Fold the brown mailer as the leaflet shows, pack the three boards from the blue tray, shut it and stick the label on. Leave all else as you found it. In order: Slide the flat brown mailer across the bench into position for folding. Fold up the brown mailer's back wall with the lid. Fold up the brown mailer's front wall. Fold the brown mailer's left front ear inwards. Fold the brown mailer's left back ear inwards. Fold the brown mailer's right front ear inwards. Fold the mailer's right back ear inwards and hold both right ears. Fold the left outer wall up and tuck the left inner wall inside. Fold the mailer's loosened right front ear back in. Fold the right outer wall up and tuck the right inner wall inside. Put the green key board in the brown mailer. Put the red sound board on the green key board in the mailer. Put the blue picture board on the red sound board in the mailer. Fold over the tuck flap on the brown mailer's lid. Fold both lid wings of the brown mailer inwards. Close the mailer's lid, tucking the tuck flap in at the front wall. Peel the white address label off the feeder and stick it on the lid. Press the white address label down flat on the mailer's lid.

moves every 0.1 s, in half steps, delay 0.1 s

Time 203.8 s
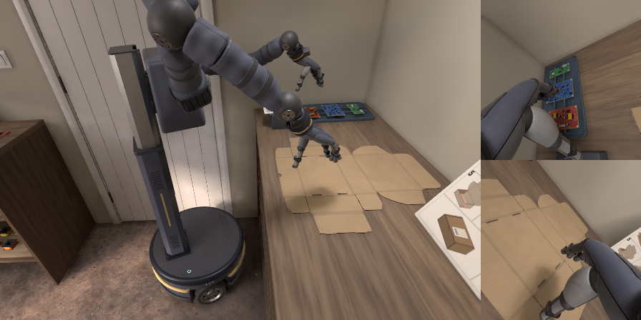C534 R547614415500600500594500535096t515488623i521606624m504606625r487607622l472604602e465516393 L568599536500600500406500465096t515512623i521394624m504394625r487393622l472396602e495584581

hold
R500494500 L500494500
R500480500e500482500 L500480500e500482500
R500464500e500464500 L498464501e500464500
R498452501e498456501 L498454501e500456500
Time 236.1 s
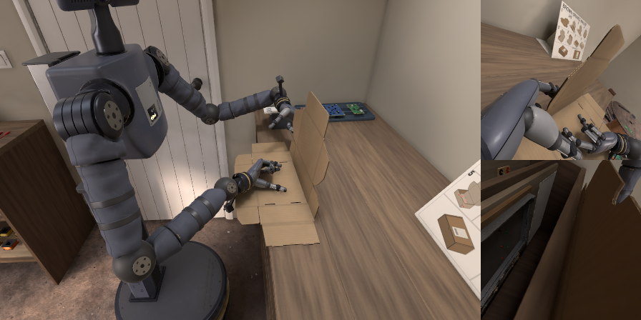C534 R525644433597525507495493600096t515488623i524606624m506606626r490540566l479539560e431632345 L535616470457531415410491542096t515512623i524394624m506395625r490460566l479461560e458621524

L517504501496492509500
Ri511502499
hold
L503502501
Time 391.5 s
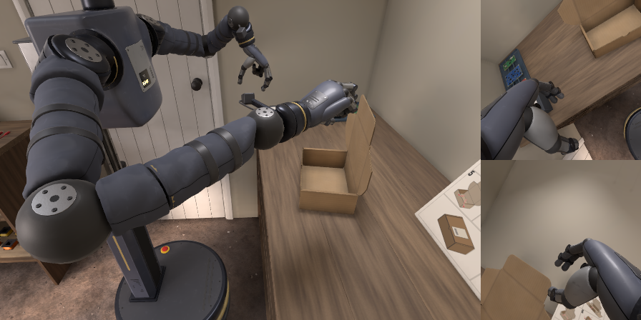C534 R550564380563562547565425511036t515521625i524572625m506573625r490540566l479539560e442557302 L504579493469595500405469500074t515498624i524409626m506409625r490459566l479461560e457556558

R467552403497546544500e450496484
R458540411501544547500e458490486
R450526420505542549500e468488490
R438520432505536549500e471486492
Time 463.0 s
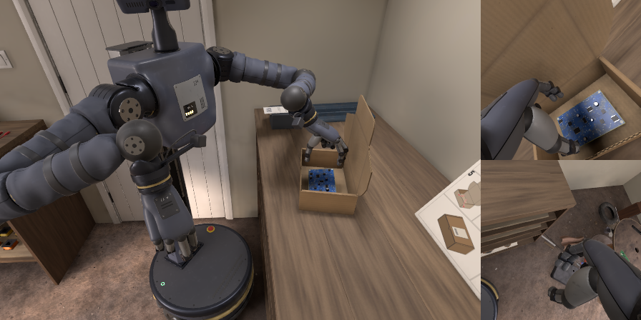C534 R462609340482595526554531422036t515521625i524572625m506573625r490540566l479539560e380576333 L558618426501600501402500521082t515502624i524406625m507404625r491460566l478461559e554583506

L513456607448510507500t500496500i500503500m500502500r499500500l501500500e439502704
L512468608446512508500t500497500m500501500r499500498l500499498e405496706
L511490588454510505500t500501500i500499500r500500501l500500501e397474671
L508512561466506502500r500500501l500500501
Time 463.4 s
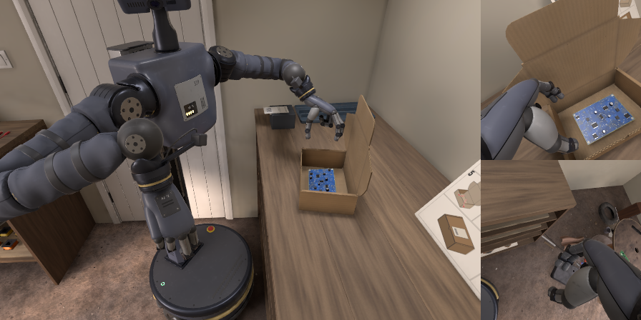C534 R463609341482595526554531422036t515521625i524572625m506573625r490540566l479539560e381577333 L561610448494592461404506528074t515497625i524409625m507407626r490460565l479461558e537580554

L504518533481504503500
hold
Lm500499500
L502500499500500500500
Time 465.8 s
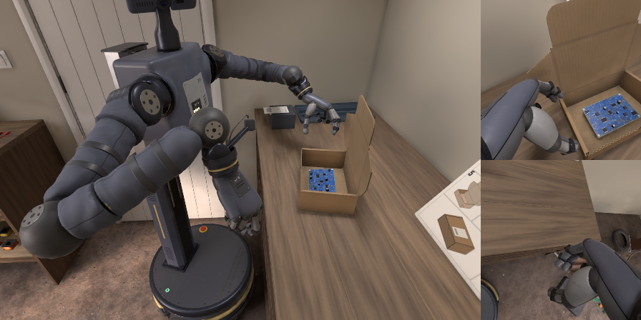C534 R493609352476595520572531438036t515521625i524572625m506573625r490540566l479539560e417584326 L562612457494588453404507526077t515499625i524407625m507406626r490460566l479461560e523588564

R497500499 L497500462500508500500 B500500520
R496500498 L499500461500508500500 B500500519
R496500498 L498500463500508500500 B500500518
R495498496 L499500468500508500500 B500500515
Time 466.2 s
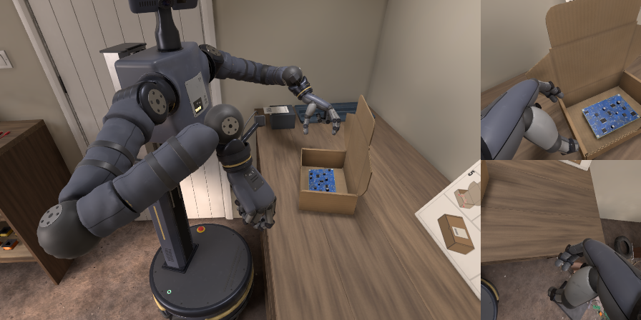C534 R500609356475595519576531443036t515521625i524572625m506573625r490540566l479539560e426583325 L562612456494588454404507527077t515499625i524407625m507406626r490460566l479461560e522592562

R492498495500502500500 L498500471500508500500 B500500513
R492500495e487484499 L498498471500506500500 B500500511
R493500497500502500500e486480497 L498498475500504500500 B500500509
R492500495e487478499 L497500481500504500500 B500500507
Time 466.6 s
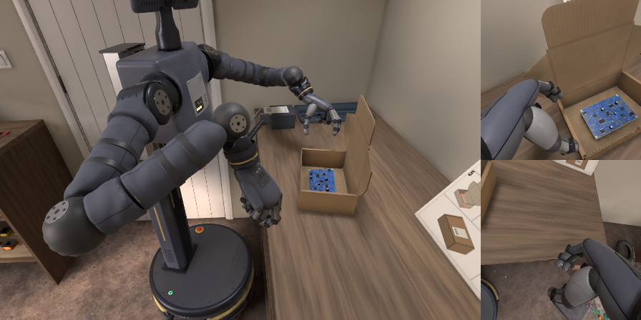C534 R502609358475595518577531444036t515521625i524572625m506573625r490540566l479539560e428580324 L562612455493588454404507528077t515499625i524407625m507406626r490460566l479461560e522593560

R492500495500502500500e485486498 L498500485500504500500 B500500505
R492498495e485490498 L500500488
R492500495500502500500e488496500 L501500490500502500500
R492500495500504500500e491500501 L499500491
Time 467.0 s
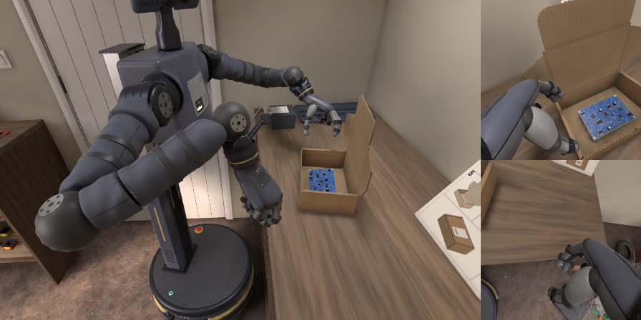C534 R501609358475595518577531444036t515521625i524572625m506573625r490540566l479539560e427578324 L562612453493588454404507529077t515499625i524407625m507406626r490460566l479461560e522593559

R495500496e490488499 L498498494499502498500
hold
L500500500500500500500
hold
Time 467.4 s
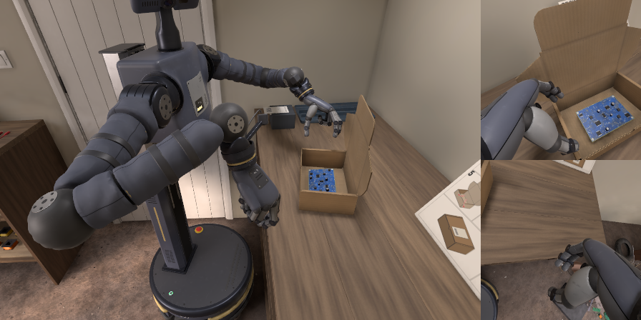C534 R501609357475595519576531443036t515521625i524572625m506573625r490540566l479539560e425576324 L561612452493588454405508530077t515499625i524407625m507406626r490460566l479461560e522594558

L500500500
hold
hold
hold
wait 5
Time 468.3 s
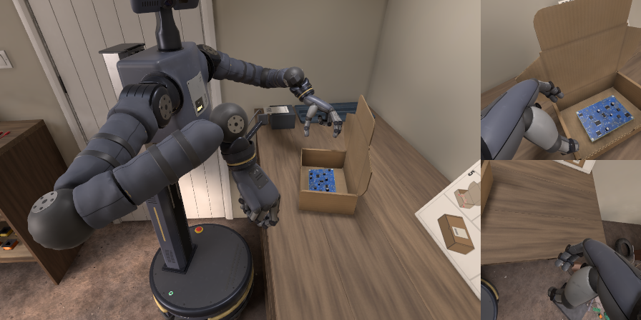C534 R501609357475595519576531443036t515521625i524572625m506573625r490540566l479539560e425576324 L561612452493588454405508530077t515499625i524407625m507406626r490460566l479461560e523594558

R500496500 L500502500
R500490500e500490500 Le496494500
R500480500e500480500 Le494488502
R498474501e500474500 Le492484503
R498470501e500470500 Le490484504
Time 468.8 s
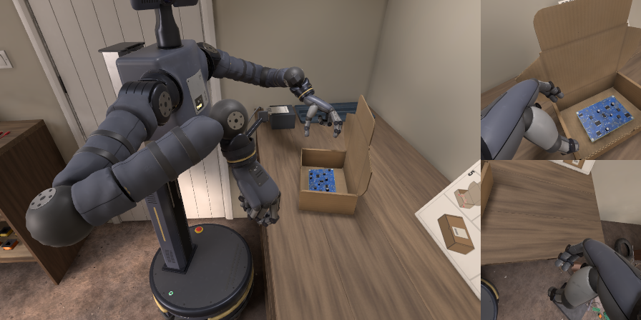C534 R501606357475595519576531443036t515521625i524572625m506573625r490540566l479539560e425572324 L561612452492588454405508530077t515499625i524407625m507406626r490460566l479461560e521592558

R500464500e500464500 Le489480502
R500462500e500462500 Le489478502
R500464500e500462500 Le489478502
R500466500e500466500 Le489480502
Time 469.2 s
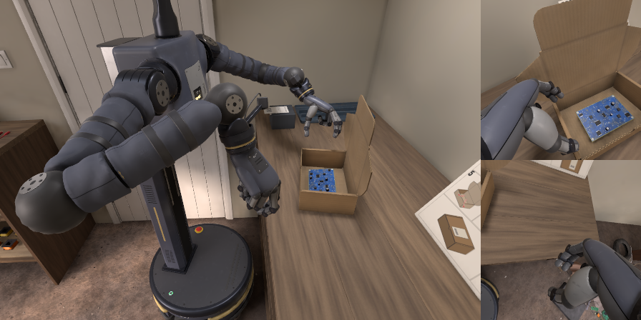C534 R501599357475595519576531443036t515521625i524572625m506573625r490540566l479539560e425566324 L561612452492588454405507530077t515499625i524407625m507406626r490460566l479461560e520588559

R500470500e500470500 Le491482501
R500476500e500476500 L500500500e493486500
R500484500 L500498500e496490500
hold
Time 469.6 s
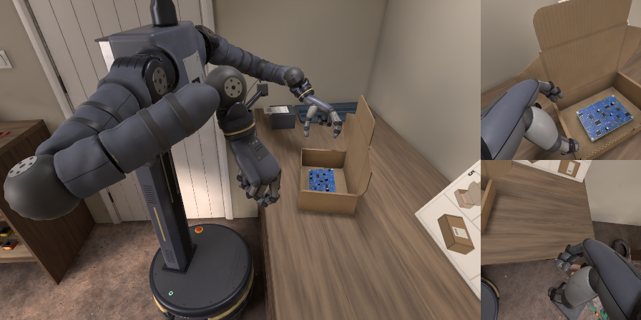C534 R501592357475595519576531443036t515521625i524572625m506573625r490540566l479539560e425560324 L561612452492588454405507530077t515499625i524407625m507406626r490460566l479461560e518584559

hold
hold
hold
R541496509519494488500
R583496519538490474500
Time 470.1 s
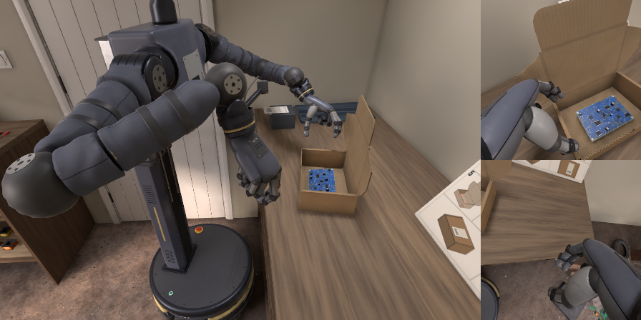C534 R502592357476595520577531444036t515521625i524572625m506573625r490540566l479539560e426559324 L561612452493588454405508530077t515499625i524407625m507406626r490460566l479461560e518584559

R599496518546488468500e528558511
R602498519546488468500e540580518
R603498520546488468500
R603498520546488468500
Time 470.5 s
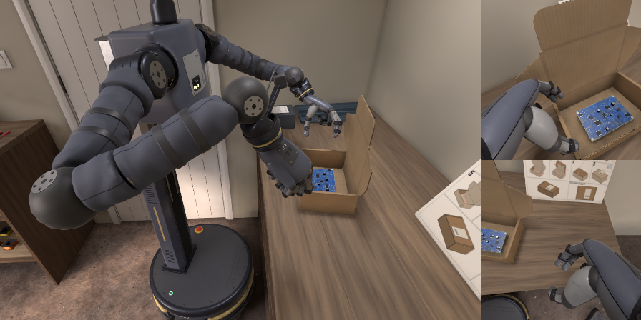C534 R520591362491588546587530460036t515521625i524572625m506573625r490540566l479539560e431569326 L561612452493588454405508530077t515499625i524407625m507406626r490460566l479461560e518584559

R601498521546488468500
R602500523546488468500
R604502522546488468500
R604502522546488468500
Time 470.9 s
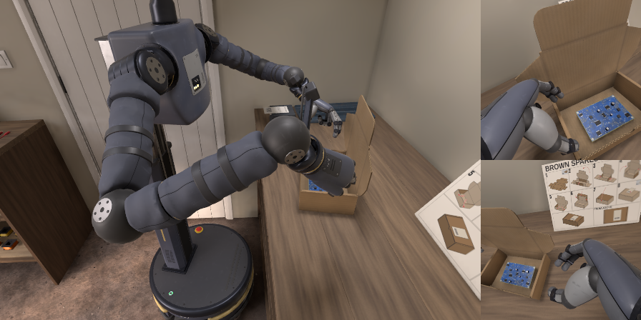C534 R543590368503568573595520478036t515521625i524572625m506573625r490540566l479539560e445586334 L561612452493588454405508530077t515499625i524407625m507406626r490460566l479461560e518583559

R604502522546490468500
R597502522543490471500
R559502515528494480500
R520500506
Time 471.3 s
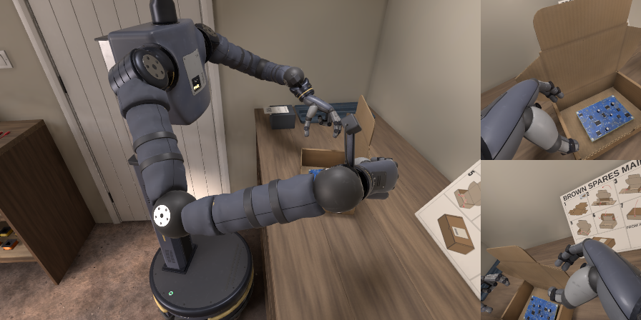C534 R567589373507536593600502492036t515521625i524572625m506573625r490540566l479539560e466598349 L561612452493588454405507530077t515499625i524407625m507406626r490460566l479461560e518583559

hold
hold
hold
hold
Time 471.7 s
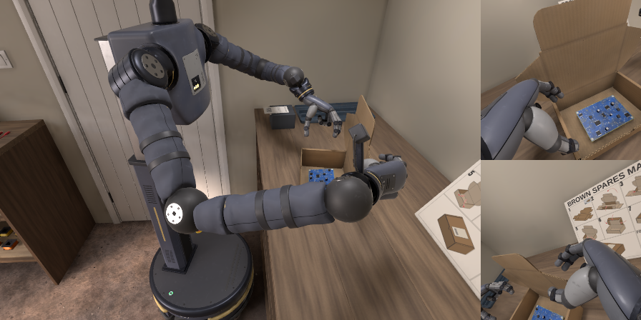C534 R567589373508534594600500492036t515521625i524572625m506573625r490540566l479539560e466599349 L561612452493588454405508530077t515499625i524407625m507406626r490460566l479461560e518583559

R501502502
R501500502
hold
hold
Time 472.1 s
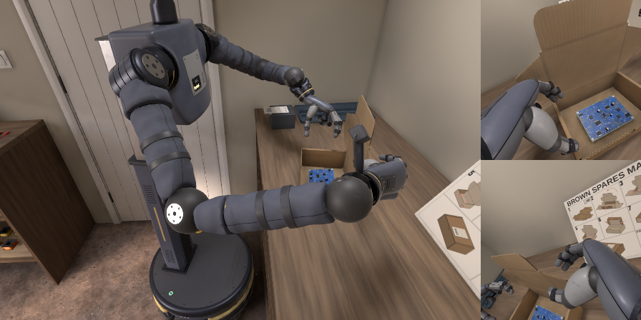C534 R568589374508535594600500492036t515521625i524572625m506573625r490540566l479539560e467599350 L561612452493588454405508530077t515499625i524407625m507406626r490460566l479461560e518583559

hold
R515478524501502502500t500506500i500496500m500496500 L499532503t500498500i500502500m500503500
R530454547500502504500i500495500 L499560503t500497500m500502500r500500499l500500499
R535448559t500506500m500495500 L499558503t500499500m500502500r501500500l501500500
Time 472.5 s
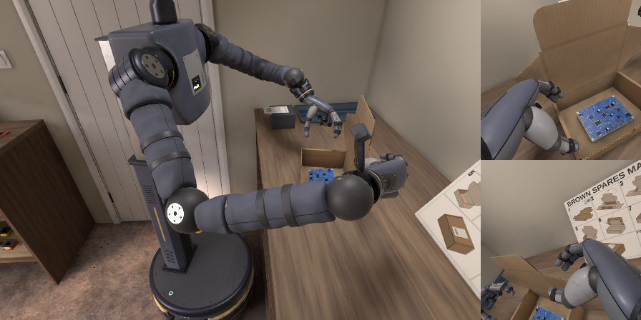C534 R570586377508534594600501491032t515524625i524570625m506571625r490540566l479539560e470597350 L561617452492588454405507530075t515499625i524408625m507408626r490460566l479461560e516586559

R532460558499502503500t500502499i500499500m500499500 L499540503t500498500i500502500m500501500r500500499
R521480555t500508498i499497499m500497499r500500498l500500499 L498528501t500496500i500503500m500503499r500500498l500500498
R511500552501502502500t500501500i500499500m500499500r500500499l500499500 L500520500t500499500i500501500m500501500r499500500l499500500
R506512551t500505499i500497499m500497499r500500499l500500499 L499514498t499500500i500499500r500500501l500500501
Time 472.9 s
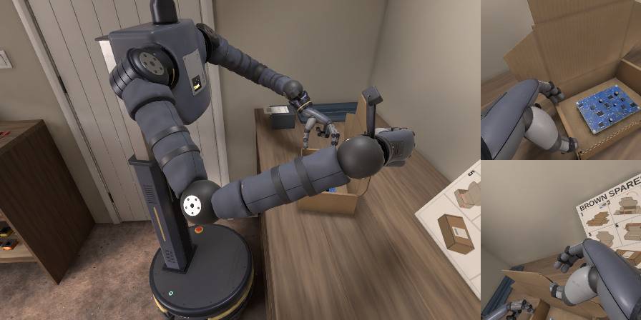C534 R576579389508535593599503490021t515530623i523566625m506567625r490540565l479539559e475597353 L561624453493588453405508530071t516497625i524411625m506410625r490460565l479461558e514588559

R504516545t501508498i500496499m500496499r500500497l500500497 Lm500499500
R504512526t500499500i500501500m500500501r500500501l501500500 L499512498500498500500
Rt499494501i500502501l500500501 Lt498501500
Ri500502501m500502501r500500502
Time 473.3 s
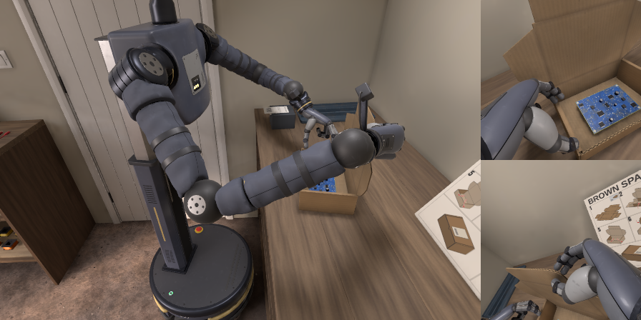C534 R577581397509534594599504490014t516535623i523564624m506564624r490540564l479539558e475599356 L561625453492588453405507530072t516497625i524410625m507410625r490460566l479461560e514588559

Rl500500501
Lt497500499
hold
hold
hold
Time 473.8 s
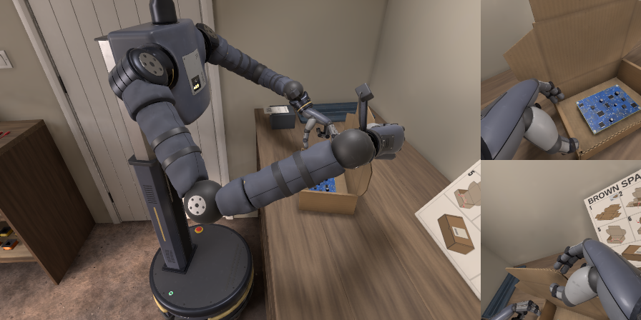C534 R576581397509534594599504490023t515528624i523566625m506566625r490540566l479539560e475599356 L561625453492588453405507529073t516497624i524410625m506409625r490460566l479461560e514589559

Lt496500501
hold
Lm500500501
Lt496500500
Rt500504500i500496500m500495500
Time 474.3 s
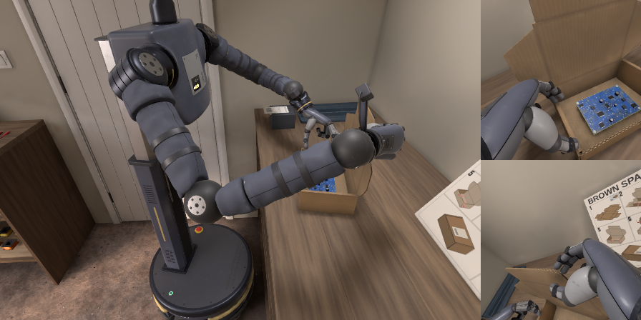C534 R576581397509534594599504490023t515528624i523566625m506566625r490540566l479539560e475599356 L562624453492588453405507529073t516497625i524410625m507409626r490460566l479461560e514589559

hold
R502502499t500504500i500496500m500495500
Rt500503500i500496500m500495500 Lm500500499
Rt500503500i500496500m500495500
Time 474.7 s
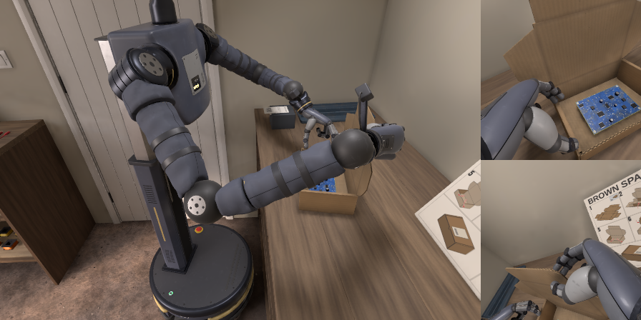C534 R576582397509534594599504490014t515531624i523562625m506561625r490540566l479539560e475599356 L562624453492588453405507529073t516497625i524410625m507409626r490460566l479461560e514589559

R502500499t500503500i500495500m500495500 Lt496500500
Rt500503500i500495500m500495500
Rt500503500i500495500m500495500 Lt495500499
Rt500503500i500495500m500495500
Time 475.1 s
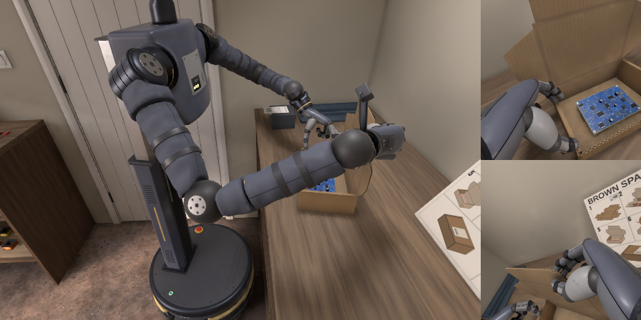C534 R577582397509534594599504490004t515535624i524555625m506554626r490540566l479539560e475599356 L561624453492588453405507529072t515497625i524410625m506409625r490460566l479461560e514589559

Rt500504500i500495500
Rt500501500i500499500m500499499
Rt501505499i499499499m500497498l500500499
Rt501509497i499497498m500496497r500500497l501500497
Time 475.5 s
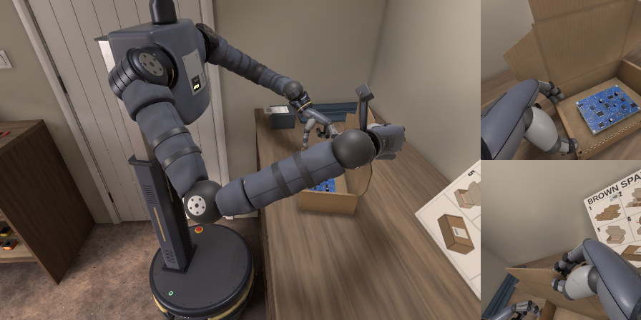C534 R577581397509534594599504490001t515536624i524553626m506552625r490540566l479539560e475599356 L561625453492588453405507529073t515497624i524410625m506409625r490460566l479461560e514589559

Rt501511496i499496498m499495497
Rr500500497l501501497
Ri499495498m499494497r500500497l501500497 Lt495500501
Rt501510497l500500498
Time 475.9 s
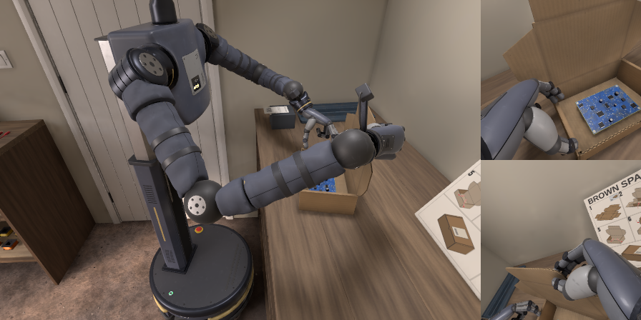C534 R577581397509534594599503490000t515538624i523552625m506552625r490540562l479540556e475599356 L561625453492588453405507529073t515497624i524410625m506409625r490460566l479461560e514589559

Rm500494498r500500497l500500498
hold
R496502500499496487500r500501497l500501498
R485502502498486466500
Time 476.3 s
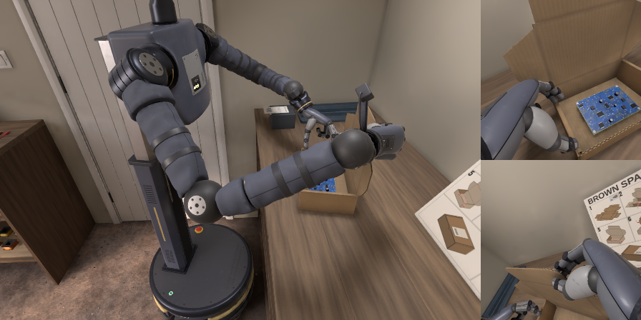C534 R576581397509534594599502490000t515538624i524552625m506551625r490540559l479540554e475599356 L561624453492588453405507529072t515497625i524410625m506409625r490460566l479461560e514589559

R481502503495480451500 Lt495500499
R485506502495480447500r500501499l500501498
R489508502496480446500
R492512503496478446500
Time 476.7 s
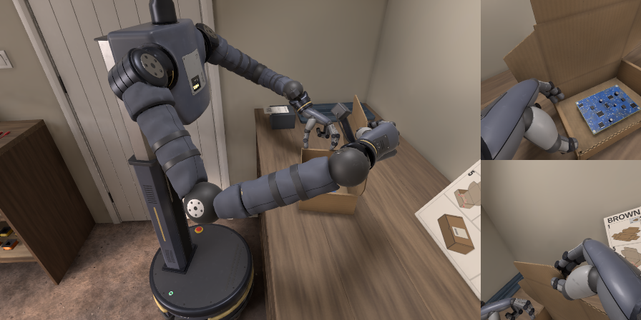C534 R572582398508535593592462506000t518537624i524554626m506549624r490541557l478541551e474605362 L561624453492588453405507529072t515497624i524410625m506409625r490460566l479461560e514589559

R494516502495480444500t497511496i498492497m500499499r499501499
R494518502495482444500
R495522503495486444500t493510496i498491497m500501500r499501499l500501500
R495528503495492444500t492508497m500498499r500501499 Lt496501499
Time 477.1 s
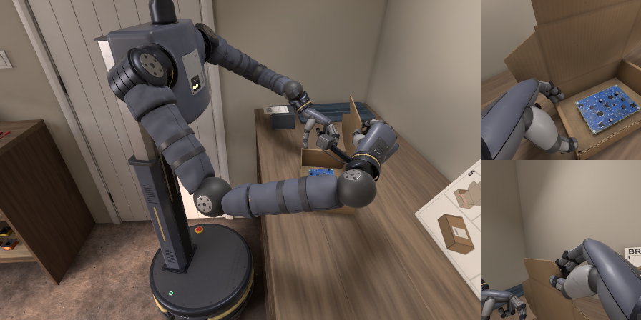C534 R570583398512533594566427517000t522540624i525559627m506548623r490542556l478541551e479607370 L561624453492588453405507529071t515496624i524410625m506409625r490460566l479461560e514589558

R497532502493498443500
R498536504488504444500 Lt496502499
R500538504486506445500t489504499
R503540505485506446500t493505498i496483495 Lt496503500
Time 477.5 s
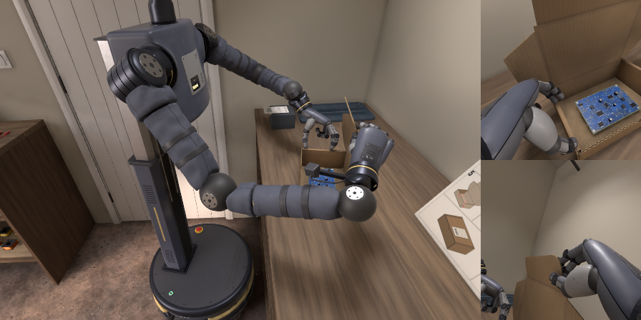C534 R569586398528530591530407521000t523544622i526565628m506547623r490543556l478542551e480608375 L561624453492588453405507529071t515496624i524410625m506409625r490460566l479461560e514589558

R508538505480506446500
R509540504476506447500
R512540504474506448500
R512542504474508450500
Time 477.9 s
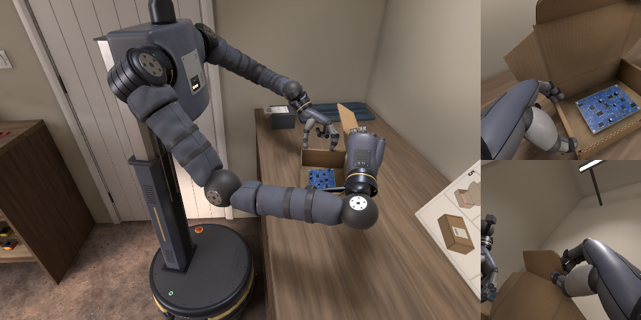C534 R570590397543527586495405532000t523545622i525565628m507552625r490543556l478542551e483608377 L561624453492588453405507529071t515496624i524410625m506409625r490460566l479461560e514589558

R515542505470506453500 Lt496504500
R518540505467504455500
R515532502471502466500t497506498i498489497
R508524502484500486500t499508497i499492498m499489495 Lt496504500
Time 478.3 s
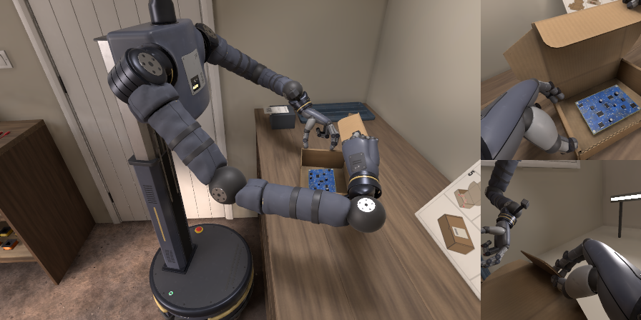C534 R572594397558524578465421550001t518541623i524558627m507556627r490543556l478542551e486605377 L561624453492588453405507529072t515497624i524410625m506409625r490460566l479461560e514589558

R504520502493498500500
Rt501510497m499488495
hold
Lt497504499
hold
Rt502510496m499487494
